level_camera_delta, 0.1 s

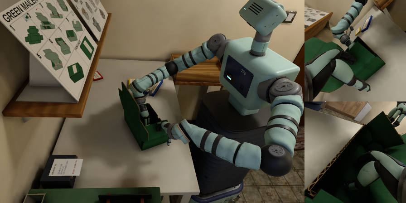R 20 810 794, 0 100 0, 37 0 -93, 49, tips 12 8 104, 17 68 105, 4 71 105. L 109 711 620, -12 99 12, 49 16 -86, 68, tips 13 3 105, 18 -77 105, 3 -79 105. Base. Camera 824, 5 64 77, 100 -8 0

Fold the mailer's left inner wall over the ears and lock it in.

R500511502500500500502t500501500i500504500m500501500 L486513522495501497468t500478501i500513501m500508500 B500500500
